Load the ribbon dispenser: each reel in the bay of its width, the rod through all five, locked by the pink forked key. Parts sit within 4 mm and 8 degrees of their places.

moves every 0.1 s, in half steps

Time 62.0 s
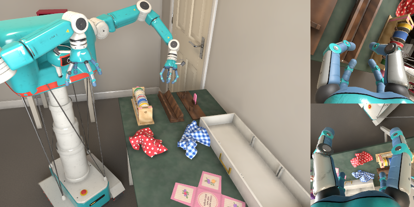C533 R429602452499600500570500572126t500427623i572500623m500572623r428500623e380568402 L521654549485583446506447416041t500528623i527500623m500473623r472500623e479568611

L588506471536536479500
L601504466539540476500
L604504463539542476500
L595502466538540478500
L587500469535536478500
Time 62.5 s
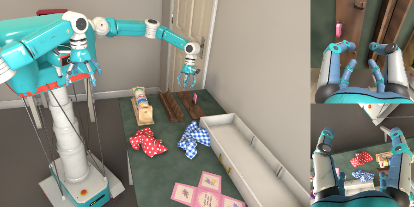C533 R429602452499600500570500572126t500427623i572500623m500572623r428500623e380568402 L547656540490598482466479408041t500528623i527500623m500473623r472500623e493589590

L570504475528530482500
L552512483521524487500
L531528491514516491500
L513546498
L503552503503502497500
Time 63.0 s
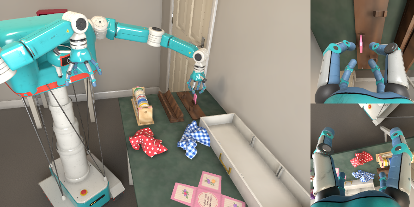C533 R429602452499600500570500572126t500427623i572500623m500572623r428500623e380568402 L560663536499600499449499414041t500528623i527500623m500473623r472500623e498594571

L500544503
L499528501
hold
hold
hold
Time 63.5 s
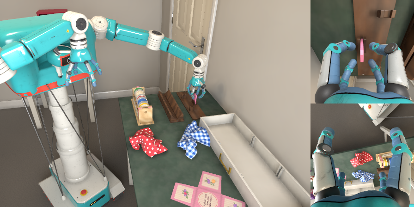C533 R429602452499600500570500572126t500427623i572500623m500572623r428500623e380568402 L560670536499600500449500414041t500528623i527500623m500473623r472500623e498598569

Lt500499500r501500500
Lt500495500i496500500m500504500r505500500
Lt500495500
Lt500495500r505500500
Lt500495500i496500500m500504500r505500500
Lt500495500i496500500m500504500r505500500
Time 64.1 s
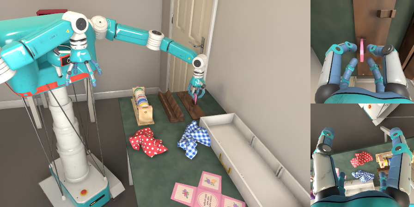C533 R429602452499600500570500572126t500427623i572500623m500572623r428500623e380568402 L560670536499600500449500414030t500521623i523500623m500477623r478500623e498598569

Lt500495500r505500500
Lt500495500i496500500m500504500r505500500
Lt500495500i496500500m500504500r505500500
Lt500495500i496500501m500504501r505500500
Lt500495500i496500500m500504500r506500500
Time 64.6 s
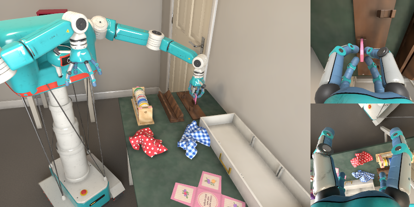C533 R429602452499600500570500572126t500427623i572500623m500572623r428500623e380568402 L560669536499600500449500414017t500513623i518500623m500482623r485500623e498598569

Lt500495500i495500500m500505500r506500500
Lt500495500i494500500m500506500r506500500
Lt500495500i495500500m500505500r506500500
Lt500500499i500500499m500501500
Lt500494496i492500495m500508495r509500495
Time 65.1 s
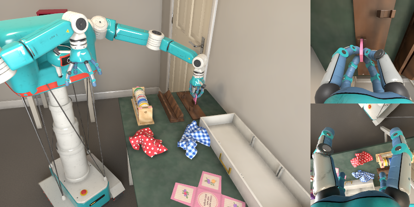C533 R429602452499600500570500572126t500427623i572500623m500572623r428500623e380568402 L560669536500600500449500414010t500510624i515500624m500486624r491500625e498598569

Lt500489493i484500491m500516491r515500490
Lt500486491i479500488m500520487r519500486
Lt500487492i481500489
L499486501i482500490m500518489r518500488
L499466501t500488493
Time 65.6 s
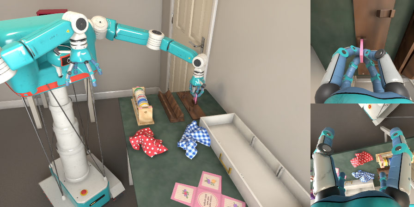C533 R429602452499600500570500572126t500427623i572500623m500572623r428500623e380569402 L560668536499600500449500414006t500508622i512500622m500488622r492500623e498597569

L500440500
L499420499
L489416495499494501500
L476428488499486501500
L457450476500474500500
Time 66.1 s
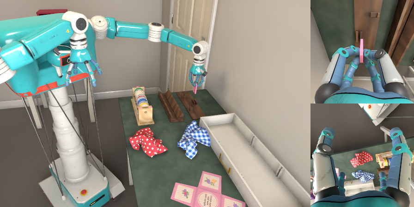C533 R429602452499600500570500572126t500427623i572500623m500572623r428500623e380568402 L556649534499600499455499411006t500508622i512500622m500488622r492500623e498588575

L438468463500462500500
L424480455501454501500
L415484447501446501500
L411484443500442500500
L409484444500442500500
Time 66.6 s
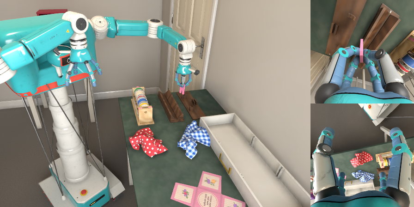C533 R429602452499600500570500572126t500427623i572500623m500572623r428500623e380569402 L534644520499600500500500400006t500508622i512500622m500488622r492500623e497585582

L409484444500444500500
L411484443500444500500
L409484442499442501500
L411484443500442503500
L408484443501442501500
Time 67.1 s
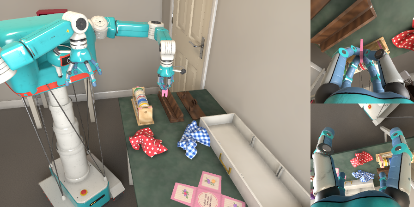C533 R429602452499600500570500572126t500427623i572500623m500572623r428500623e380568402 L510641505498600500550501414006t500508622i512500622m500488622r492500623e498586577

L409484444500442500500e509508456
L414484446500444500500
L424486453500450500500
L437500462500460500500
L454516473500472503500
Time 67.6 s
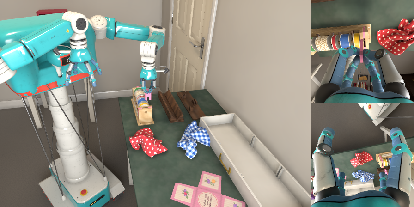C533 R429602452499600500570500572126t500427623i572500623m500572623r428500623e380568402 L490639492498600500583501444006t500508622i512500622m500488622r492500623e500590565

L473528485500482503500
L489536495500492500500
L496528499
hold
hold
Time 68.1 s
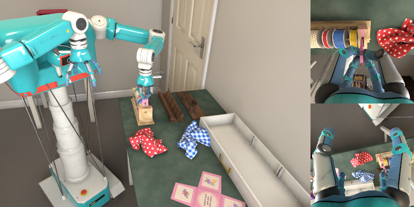C533 R429602452499600500570500572126t500427623i572500623m500572623r428500623e380568402 L487646490498600500586502448006t500508622i512500622m500488622r492500623e499594562

hold
L500502500
L500506497
L499508499
L497510500
hold
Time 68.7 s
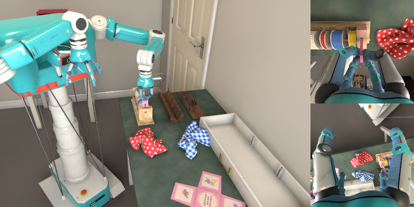C533 R429602452499600500570500572126t500427623i572500623m500572623r428500623e380568402 L487648490498600499586502448006t500508622i512500622m500488622r492500623e499595562

hold
hold
L501508501
L501520501
L499528501
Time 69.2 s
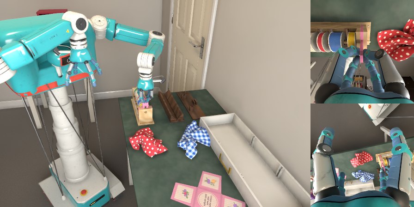C533 R429602452499600500570500572126t500427623i572500623m500572623r428500623e380568402 L487651490498600500586502448006t500508622i512500622m500488622r492500623e499597562

L499532501
L499530501
L499522501
L497510500
hold
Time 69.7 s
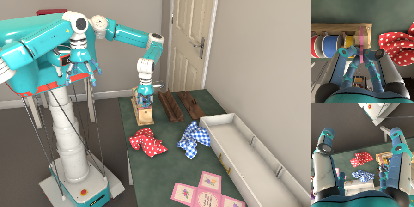C533 R429602452499600500570500572126t500427623i572500623m500572623r428500623e380568402 L487658490498600499586502448006t500508622i512500622m500488622r492500623e498600562

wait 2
Lt500494497i491501496m501509496r510501495
L499498501t500499500i499500500m500501500r501500500
Lt500502500i501500500m500499500r499500500
Lt500503500i502500500m500498500r497500500
Lt500504499i503500499m500497499r496500499
Lt500509500i508500500m500492500r490500500
Lt500519500i519500500m500481500r479500499
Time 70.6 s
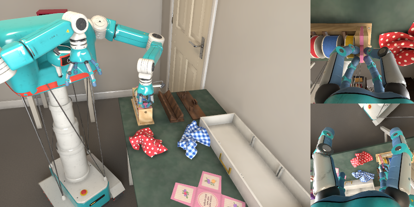C533 R429602452499600500570500572126t500427623i572500623m500572623r428500623e380568402 L487658490498600499586502448016t500513622i516500622m500484622r487500623e498600562

Lt500524500i524500500m500475500r475500500
Lt500526500i527500500m500472500r472500500
Lt500524500i525500500m500475500r474500500
Li516500500m500485500r482500500
Lt500509500i508500500
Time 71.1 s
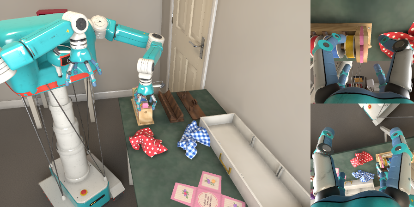C533 R429602452499600500570500572126t500427623i572500623m500572623r428500623e380568402 L487658490498600499586502448086t500550623i550500623m500450623r451500623e498600562

hold
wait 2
L499496501
L499486501
L500472500
L506456500
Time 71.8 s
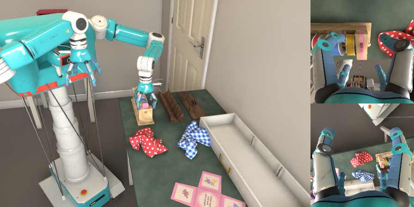C533 R429602452499600500570500572126t500427623i572500623m500572623r428500623e380568402 L487654490498600499586502448089t500552623i551500623m500449623r448500623e498599562

L514440500
L527430498500498500500
L540424496
L540432496
L531448496
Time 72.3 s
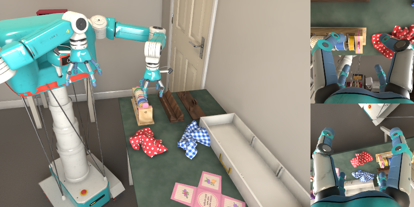C533 R429602452499600500570500572126t500427623i572500623m500572623r428500623e380568402 L496637489498600499586502449089t500552623i551500623m500449623r448500623e500590561

L517468500
L507484501
hold
hold
hold
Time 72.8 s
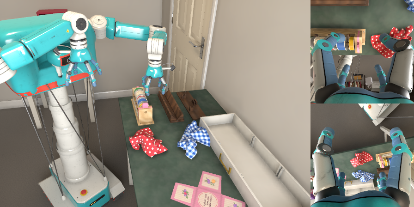C533 R429602452499600500570500572126t500427623i572500623m500572623r428500623e380568402 L498634489498600499586502449089t500552623i551500623m500449623r448500623e501588561

hold
hold
hold
hold
hold
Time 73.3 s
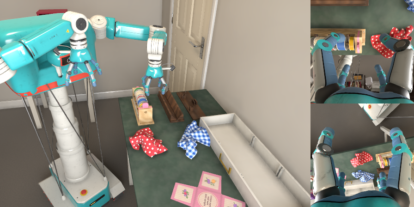C533 R429602452499600500570500572126t500427623i572500623m500572623r428500623e380568402 L498634489498600499586501449089t500552623i551500623m500449623r448500623e501588561

done
